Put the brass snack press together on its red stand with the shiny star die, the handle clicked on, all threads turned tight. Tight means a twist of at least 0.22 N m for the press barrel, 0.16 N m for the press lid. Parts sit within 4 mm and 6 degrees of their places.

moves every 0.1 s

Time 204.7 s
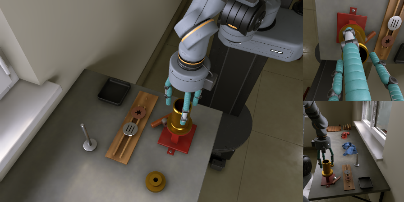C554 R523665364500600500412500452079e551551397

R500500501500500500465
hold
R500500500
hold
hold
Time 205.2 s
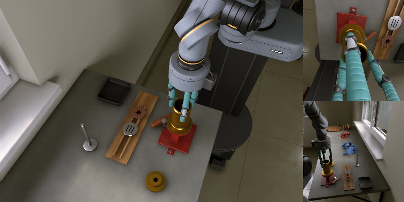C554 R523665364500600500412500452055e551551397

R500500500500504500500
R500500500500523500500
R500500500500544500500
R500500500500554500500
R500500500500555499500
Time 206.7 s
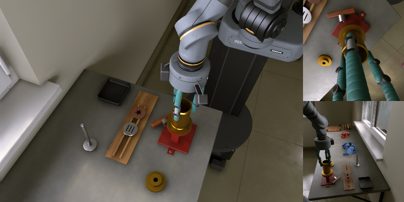C554 R523665364500600500552500586054e558553392

R500500500499556500500
R500500500500556500500
R500500500500556500500
R500500500500556500500
R500500500500555500500
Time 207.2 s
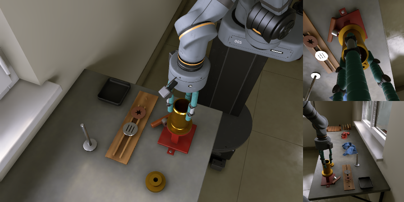C554 R523665364500600500599500488054e560554390

R500500500500555500500
R500500500500556500500
R500500500500552500500
R500500500500533500500
R500500500500512500500
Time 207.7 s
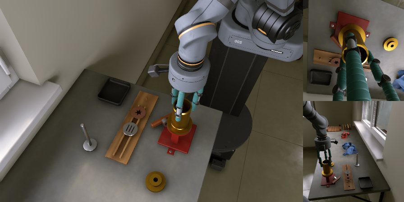C554 R523665364500600500561500421054e562555390

hold
hold
R500500500500500500511
R500499500
hold
hold
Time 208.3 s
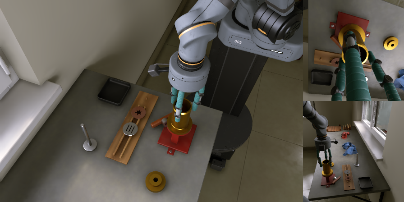C554 R523665364500600500560500420065e562555390

R500500500500496500500
R500500500500475500500
R500500500500454500500
R500500500500443500500
R500500500500441500500
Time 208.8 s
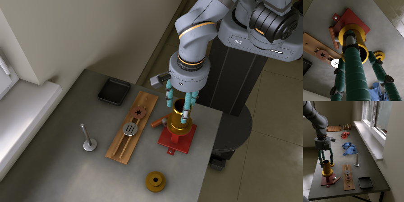C554 R523665364500600500593500464065e561554390

R500500500500441500500
R500500499499441500500
R500500500499441500500
R500500500500442500500
R500500500500442500500
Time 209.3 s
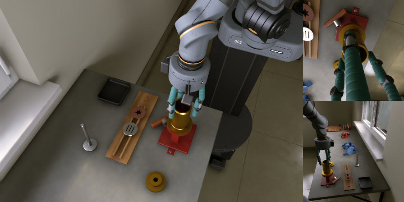C554 R523665364500600500575500567065e559553391

R500500500500441500500
R500500500500441500500
R500500500500442500500
R500500500500442499500
R500500500500441499500
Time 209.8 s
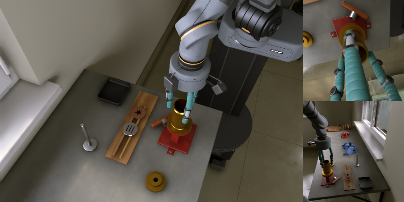C554 R523665364500600500475500597065e556552393

R500500500500441500500
R500500500500441500500
R500500500500441500500
R500500501500442500500
R500500501500442500500
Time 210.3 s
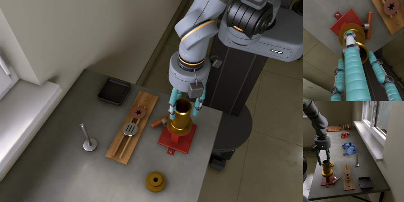C554 R523665364500600500403500522065e554551395

R500500500500441500500
R500500500500441499500
R500500500500442499500
R500500500500442500500
R500500500500441500500
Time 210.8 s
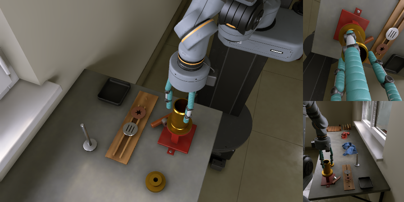C554 R523665364500600500435500424065e550551398

R500500500500441500500
R500500500500441500500
R500500500499441500500
R500500500500445499500
R500500500500466500500
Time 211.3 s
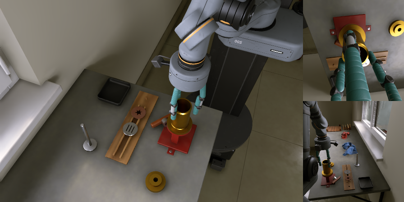C554 R523665364500600500536500407065e547552401

R499500499500488500500
R500500500
hold
hold
hold
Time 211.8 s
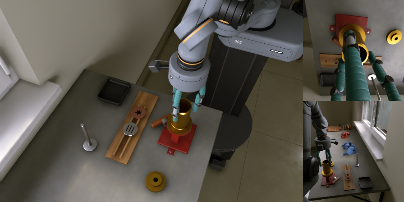C554 R523665364500600500546500411065e547552401

R500501500500500500479
hold
hold
R500500500500504500500
R501500500500524500500
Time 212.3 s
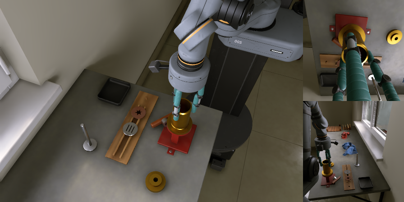C554 R523665364500600500546500411055e546552401

R500500501500546500500
R500501501500557500500
R500500501500559500500
R500500501500559500500
R500500500500558500500
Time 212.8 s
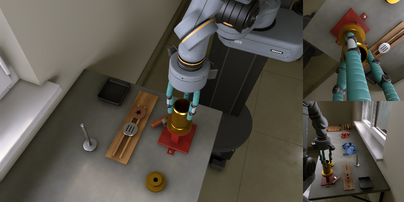C554 R523665364500600500450500413054e549551399

R500500500500558500500
R500500500500559500500
R500500500500559500500
R500500500500559500500
R500500500500558500500
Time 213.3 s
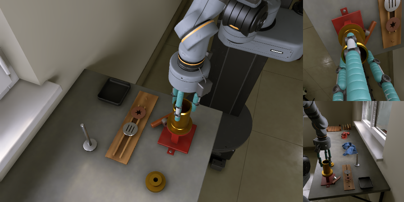C554 R523665364500600500400500493054e552551396

R500500500500558500500
R500500500500558500500
R500500500500559500500
R500500500500559500500
R500500500500559500500
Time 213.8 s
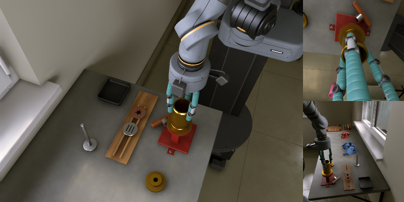C554 R523665364500600500448500585054e555552394

R500500500500558500500
R500500500499558500500
R500500500499559500500
R500500500500559500500
R500500500500558500500
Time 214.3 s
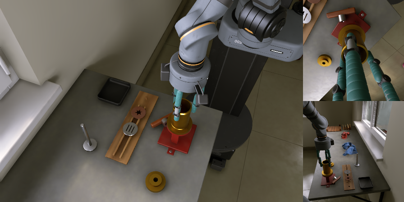C554 R523666364500600500561500580054e558553392

R500500500500558499500
R500500500500559499500
R500500500500559500500
R500500500500559500500
R500500500500558500500
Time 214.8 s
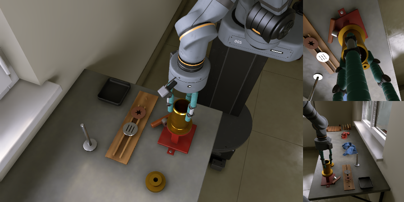C554 R523666364500600500599500483054e560554390

R500500500500558500500
R500500500500555500500
R500500500500535500500
hold
hold
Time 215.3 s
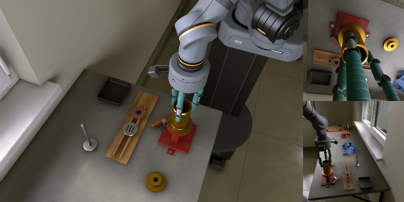C554 R523666364500600500561500421054e561555390

hold
R500499500500500500511
R500499500500496500500
R500499500500475500500
R500500501500453500500
